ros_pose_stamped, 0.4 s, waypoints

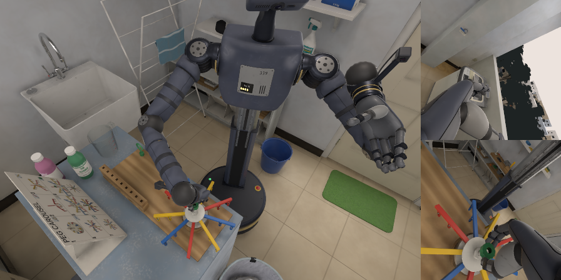R 502 -149 154, 19 3 -98, -97 18 -18, 26, tips 15 26 124, 24 68 125, 6 67 125, -10 42 56, -22 42 51. L 515 246 656, 85 -52 4, -50 -80 33, 96, tips 15 12 123, 21 -106 124, 4 -106 125, -13 -107 122, -28 -104 102. Base. Camera 876 -25 1003, -64 -12 -76, -21 98 2
right_pose: {position: {x: 0.5020, y: -0.1492, z: 0.1544}, orientation: {x: -0.638, y: 0.764, z: -0.048, w: 0.084}}
right_gripper: {position: 0.0259}
right_thumb: {thumb_x: 0.0155, thumb_y: 0.0263, thumb_z: 0.1243}
right_index: {index_x: 0.0236, index_y: 0.0676, index_z: 0.1252}
right_middle: {middle_x: 0.0062, middle_y: 0.0666, middle_z: 0.1248}
right_ring: {ring_x: -0.0101, ring_y: 0.0422, ring_z: 0.0560}
right_little: {little_x: -0.0221, little_y: 0.0417, little_z: 0.0506}
left_pose: {position: {x: 0.5155, y: 0.2461, z: 0.6562}, orientation: {x: 0.691, y: -0.071, z: 0.650, w: 0.309}}
left_gripper: {position: 0.0960}
left_thumb: {thumb_x: 0.0150, thumb_y: 0.0120, thumb_z: 0.1231}
left_index: {index_x: 0.0211, index_y: -0.1056, index_z: 0.1242}
left_middle: {middle_x: 0.0040, middle_y: -0.1062, middle_z: 0.1253}
left_ring: {ring_x: -0.0126, ring_y: -0.1069, ring_z: 0.1215}
left_little: {little_x: -0.0282, little_y: -0.1044, little_z: 0.1022}
base: {forward: 0.0000, left: 0.0000, turn_left: 0.000}

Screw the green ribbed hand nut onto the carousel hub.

right_pose: {position: {x: 0.5074, y: -0.1478, z: 0.1526}, orientation: {x: -0.640, y: 0.767, z: -0.017, w: 0.034}}
right_gripper: {position: 0.0113}
right_thumb: {thumb_x: 0.0172, thumb_y: 0.0461, thumb_z: 0.1184}
right_index: {index_x: 0.0220, index_y: 0.0569, index_z: 0.1224}
right_middle: {middle_x: 0.0060, middle_y: 0.0579, middle_z: 0.1211}
right_ring: {ring_x: -0.0106, ring_y: 0.0417, ring_z: 0.0566}
right_little: {little_x: -0.0215, little_y: 0.0418, little_z: 0.0514}
left_pose: {position: {x: 0.5155, y: 0.2464, z: 0.6561}, orientation: {x: 0.690, y: -0.071, z: 0.650, w: 0.309}}
